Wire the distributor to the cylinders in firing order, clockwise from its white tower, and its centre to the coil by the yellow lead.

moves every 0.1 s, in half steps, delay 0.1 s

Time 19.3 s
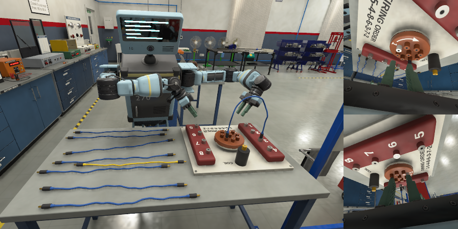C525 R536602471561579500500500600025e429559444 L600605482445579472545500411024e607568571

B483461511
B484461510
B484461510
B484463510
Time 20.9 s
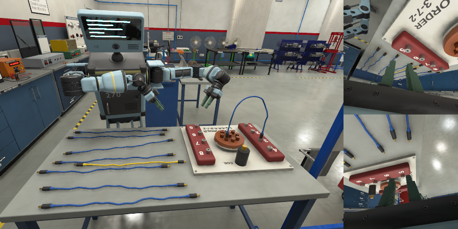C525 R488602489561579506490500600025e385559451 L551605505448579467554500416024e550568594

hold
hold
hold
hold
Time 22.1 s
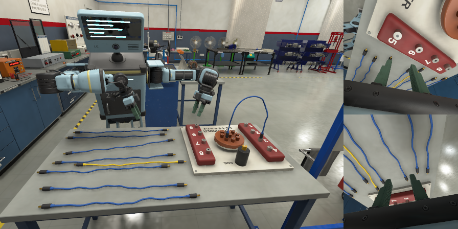C525 R457605467535594503490501599041e363555446 L537608484471594479547495412040e555569571

R379518417497500532500e430490500 L445516415509508473500
R379518417497500532500e431494503 L446516418509508473500e483496376
R379520420498500530500e435498505 L447518419510506472500e472494375
R379520420498500530500e441498505 L447516416510506472500e460494376
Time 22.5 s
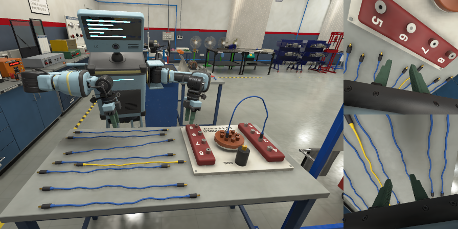C525 R428609447511599501490500599041e346554445 L524612463494599488540492409040e554570545

R378522419497500532500e449500507 L446520418510506472500e451496378
R379522417496500534500e455498508 L447520416510508472500
R380524418496500534500 L447522419511508470500
R381524421496500534500 L447522419509508469500
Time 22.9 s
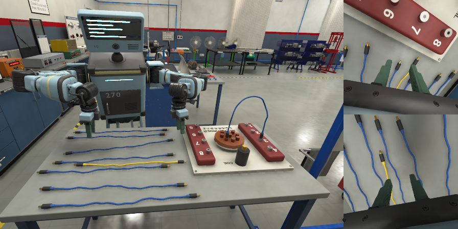C525 R402613430488599499490500599041e335554447 L513616445515599496533491406040e544569518

R381528421495500536500 L447526419510508467500
R381530421495498540500e490506502 L449530420512510463500
R383536422495498545500e506508497 L453536422515512458500
R389540427493500548500e520514492 L457540426517512455500
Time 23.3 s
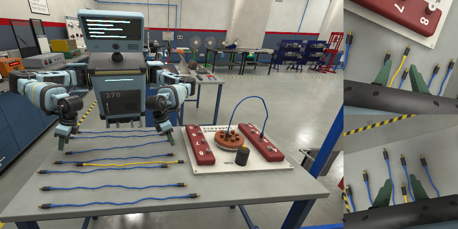C525 R380619415465594497489499599041e329556448 L503620430536593502526492404040e523569495

R409548442492500554500 L469546443517512450500
R434552457492498559500 L482552461519514447500
R465552477494498551500 L495552479517512455500
R488546492493498535500 L503544495510508467500
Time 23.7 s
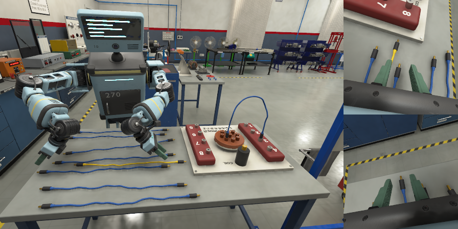C525 R359630402429570493490499599041e337561445 L496631416571570509514498401040e492575481

R500528500495498518500 L506526501505506482500
hold
R503500499
hold
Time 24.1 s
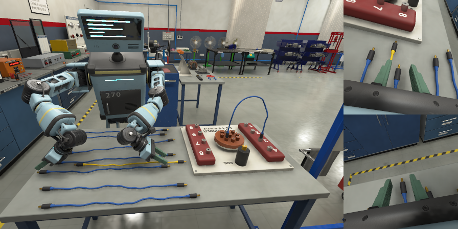C525 R359634401422562491489500599041e344567444 L497635416579561508511500401040e483581480

hold
L500502500
hold
R500502500 L500502500
hold
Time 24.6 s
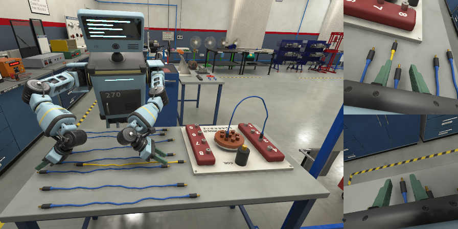C525 R359635401422562491489500599041e344567444 L497635416578562508511500401040e483581480

hold
hold
R500512500500500500485 L500514500500500500486
R498526499 L497528501500502500500
R498534499 L497536501
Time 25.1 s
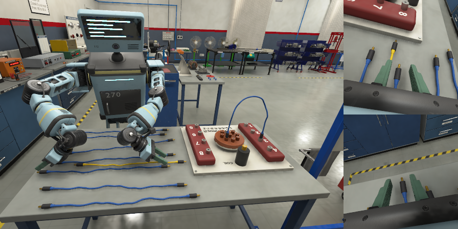C525 R359636401422562491489500599040e344568444 L497636416578562508511500401034e483581480

R499532497 L498534499500502500500
R500528500 L500530500
R500522500e510508498 L500522500
R500512500 L500512500
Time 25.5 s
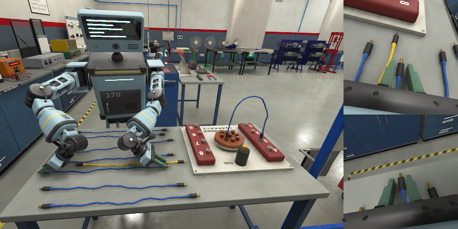C525 R359643401422562491489500599026e346572444 L496643416578562507509500400026e481586480

R500506500 L500508500
hold
hold
hold
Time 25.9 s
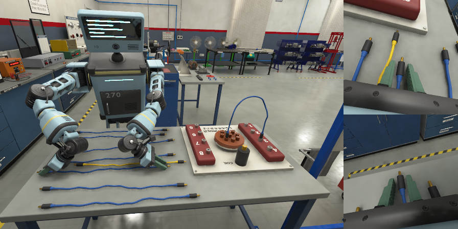C525 R359644401422562491489500599026e346572444 L497645416578562507509500400026e480587480

R500500500500500500474 L500500500500500500474
hold
hold
hold
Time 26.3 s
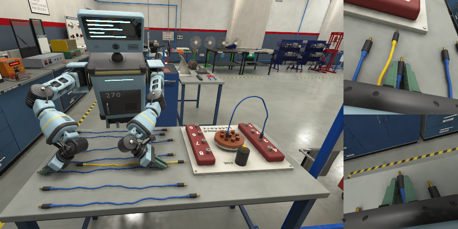C525 R359645401422562491489500599015e346572444 L496645416578562507509500400015e480587480

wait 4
L500498500
hold
hold
hold
R502480501500500496500 L498478499495496504500
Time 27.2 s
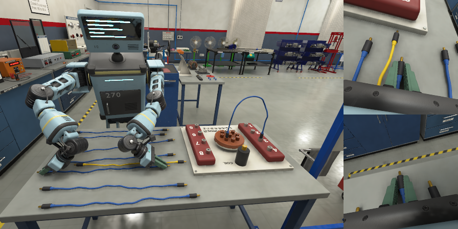C525 R359645401422562491489500599014e346572444 L496645416578562507509500400014e480587480

R504456502502500488500 L498454499493492510500e530458498
R510438503503500472500 L499436502482484522500
R521434511505502460500 L502432510472476533500
R549430527504502453500 L512428524468470540500
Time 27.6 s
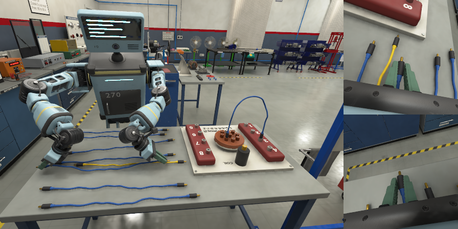C525 R360635401431572492489500599014e340566444 L496635416570571507518491402014e487580480

R576432544505502451500e454458515 L523430539467468542500
R595438556504502453500e471464512 L535434554469470538500
R606444564504502457500e487476507 L542440562471472535500
R611452569505500460500e504482502 L545448566474476534500
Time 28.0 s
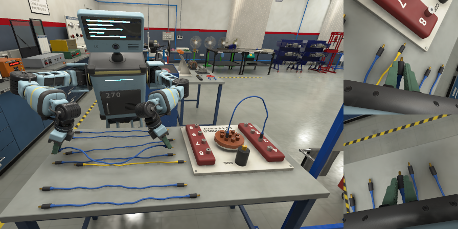C525 R374622410457590495490501599014e330557447 L500623424549587501539479411014e514570489

R614456572506500463500e514488498 L546456569475478530500
R615460573504502466500e524486497 L546460569477478527500
R617466574503502468500e532492494 L547466570479480527500
R617468574503500468500e539494493 L550468569480482526500
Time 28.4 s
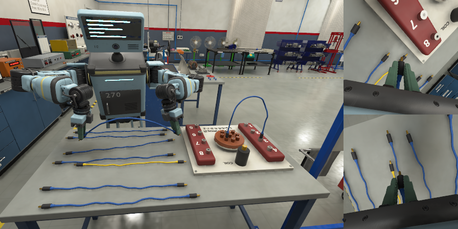C525 R401612427486599498491501600014e333554447 L511612440528595489561474425014e536568508

R617470574505500469500e544494493 L550470569481482524500
R615472573504500471500e550492494 L548470568481482524500
R615476573502500470500e555498494 L549474570481482524500
R617472574502500470500e558498496 L549472570481482524500
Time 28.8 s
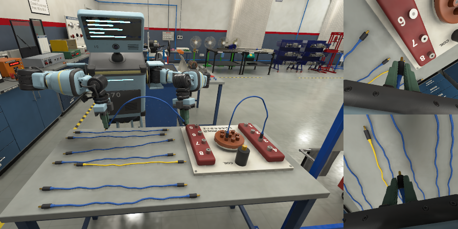C525 R426605443508600500491500600014e342552446 L521606455512597477575476438014e550569531

R617474574504500471500e562500498 L549476570482482522500
R617478574504500471500e567502501 L550478569482484522500
R617478574502500470500e570500504 L552478570479484523500
R617480574502500470500e572502508 L552480570479482523500
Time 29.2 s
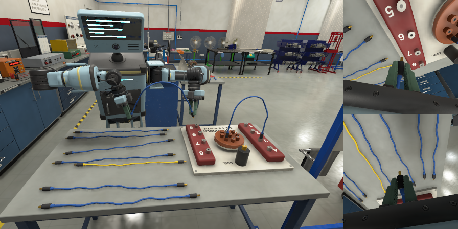C525 R451600460529596502491500600014e356552446 L532601470499593464586482451014e556569558

R616480576503500468500e573506511 L551482571481482524500
R615480573503500468500e573504515 L550482569480482526500
R610484570503500468500 L549486566478482525500
R595488560501500471500 L541488555480484521500
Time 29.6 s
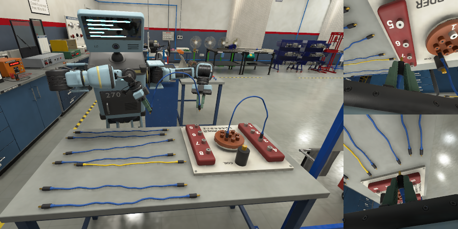C525 R475596476549587504491500600014e372552448 L542597485488585449594493466014e552567585

R575494547501500476500 L532492543485486517500e471506566
R543496527501500485500 L519494524493492510500
R514498507
L500500500500500500500
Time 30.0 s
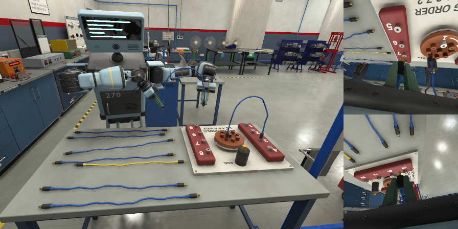C525 R489595485561579505491500600014e383555451 L548596493484579440597500474014e546568600

hold
hold
hold
hold
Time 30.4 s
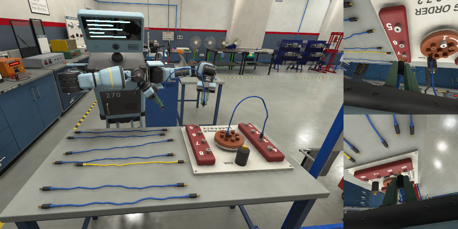C525 R488595484561579505491500600014e383555451 L548596493484579440597500474014e546568601

hold
hold
hold
hold
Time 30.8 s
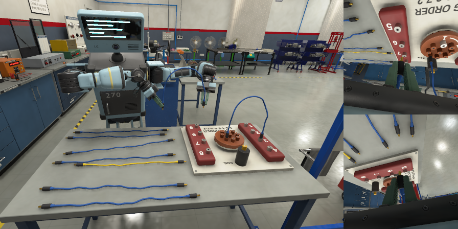C525 R488595484561579505491500600014e383555451 L548596493484579440597500474014e546568601

B500501500
B501504499
B503508497
B505514495
B506519494
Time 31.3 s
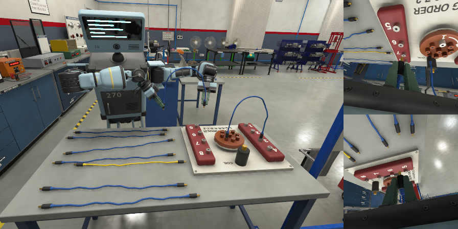C525 R490595484561579505492500600014e384555451 L550595492484579440596500473014e548568600

L503502499 B507524493
B508528491
B509531490
B511533489
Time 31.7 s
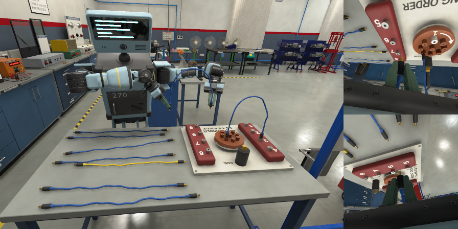C525 R500595482562579503494500600014e392555452 L560596488483579441596500471014e559568597

B511535489
B512537488
B511537488
B511536488
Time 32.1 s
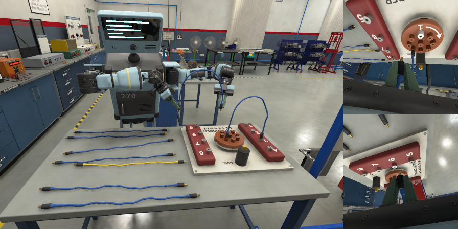C525 R513595478562579501498500600014e405555452 L573596482480579442595500468014e576568591

B511534489
B510532490
B509529490
B508526491
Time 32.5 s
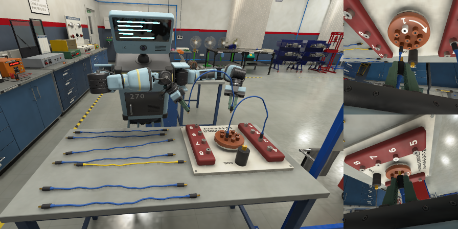C525 R526595474561579499501500600014e417555452 L586596477478579442594500465014e593568585

B507522493
B505517495
B504512496
B502507498
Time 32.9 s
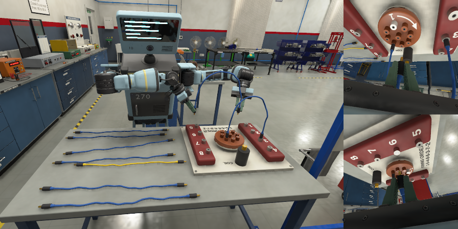C525 R534595471561579498503500600014e424555451 L594596473477579443593500463014e604568581

hold
hold
hold
hold
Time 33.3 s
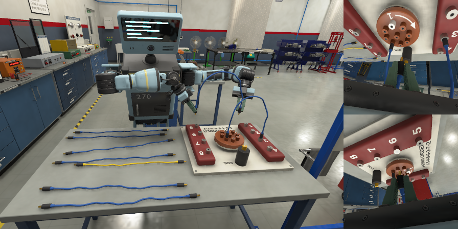C525 R534595471561579498503500600014e426555451 L595596473477579443593500463014e606568580

hold
R505526498 L496522487
R513552496 L489542469
R525570495 L482560448
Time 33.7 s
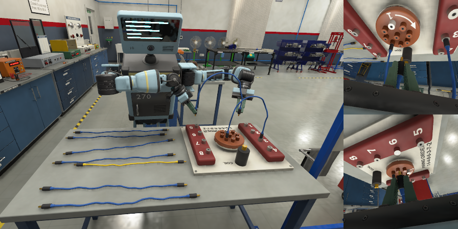C525 R535598471561579498503500600014e426556451 L594599471477579443593500463014e606567579

R531572496500502500500 L479566435
R533566497e532532508 L477564436
R530554499 L477558443
R522538500 L482546457
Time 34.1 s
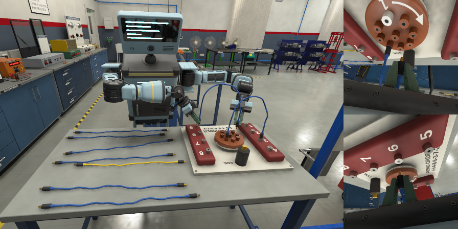C525 R542613470561579498504500600014e432565452 L589612458477579443593500463014e609568568

R516524499 L488532471
R509512500 L494516486
hold
hold
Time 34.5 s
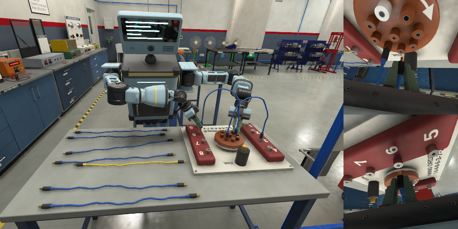C525 R545618470562579497504500600014e436568453 L587618453477579443593500463014e610570561

hold
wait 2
R498500499
hold
hold
